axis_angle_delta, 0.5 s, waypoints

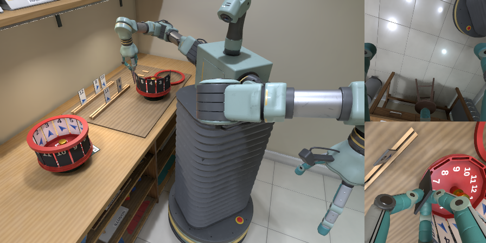R 297 -513 190, -12 -12 -99, -88 46 6, 0, tips 0 -11 146, 5 4 145, -6 4 145. L 165 587 340, 0 0 -100, 0 -100 0, 142, tips 0 82 147, 71 -41 147, -71 -41 147. Base. Camera 587 713 759, -36 -71 -61, -90 43 3

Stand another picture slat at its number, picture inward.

right position: -1.3 0.8 -0.8; rotation: -0.93 -0.37 0.09 2.2; gripper: 0.6; thumb: 0.0 1.5 -0.9; index: -1.8 -1.2 -1.4; middle: 1.7 -1.0 -1.3
left position: 0.0 0.1 0.0; rotation: -0.50 -0.85 0.15 0.1
base: 0.0 0.0 0.0
